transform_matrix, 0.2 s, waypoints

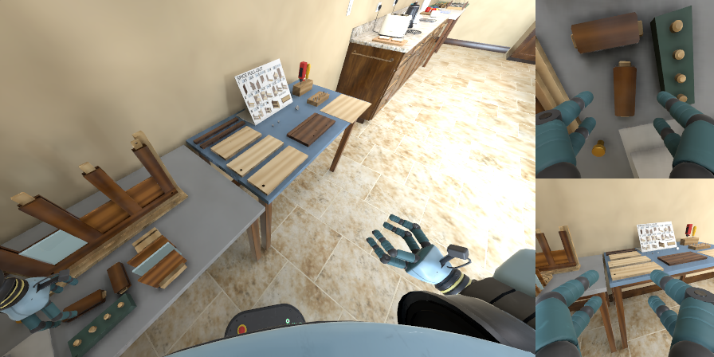R 271 -340 1020, 89 44 -9, 44 -90 -7, 60, tips 19 -38 131, 19 38 131, -19 38 131, -19 -38 131. L 272 549 851, 0 0 -100, -91 -41 0, 75, tips 19 46 131, 19 -45 131, -19 -46 131, -19 46 131. Base. Camera 126 -12 1463, 63 -10 -77, -16 -99 0
right matrix: 0.115 0.439 0.891 0.271 -0.018 -0.896 0.444 -0.340 0.993 -0.067 -0.095 1.020; gripper: 0.060; thumb: 0.019 -0.038 0.131; index: 0.019 0.038 0.131; middle: -0.019 0.038 0.131; ring: -0.019 -0.038 0.131
left matrix: 0.407 -0.913 -0.003 0.272 -0.913 -0.407 -0.001 0.549 -0.001 0.003 -1.000 0.851; gripper: 0.075; thumb: 0.019 0.046 0.131; index: 0.019 -0.045 0.131; middle: -0.019 -0.046 0.131; ring: -0.019 0.046 0.131
base: 0.000 0.000 0.000

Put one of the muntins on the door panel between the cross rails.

right matrix: 0.114 0.439 0.891 0.271 -0.020 -0.896 0.444 -0.340 0.993 -0.068 -0.093 1.020; thumb: 0.019 -0.039 0.131; middle: -0.019 0.039 0.131; ring: -0.019 -0.039 0.131
left matrix: 0.410 -0.912 0.002 0.270 -0.912 -0.410 -0.001 0.552 0.001 -0.001 -1.000 0.842
